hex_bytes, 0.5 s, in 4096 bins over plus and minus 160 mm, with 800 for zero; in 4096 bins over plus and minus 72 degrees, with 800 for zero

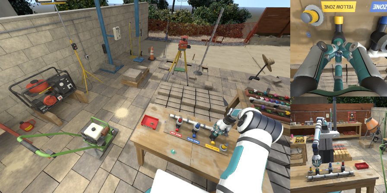R 633 864 464, 0 100 0, -22 0 98, 12, tips 0 -14 146, 14 -4 146, 9 11 146, -8 10 146, -12 -4 145. Base. Camera 982, 0 69 72, 100 0 0

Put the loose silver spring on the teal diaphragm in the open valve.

800803973800800800FFF8008008008008008008008008008118128077FF7F6816800800800
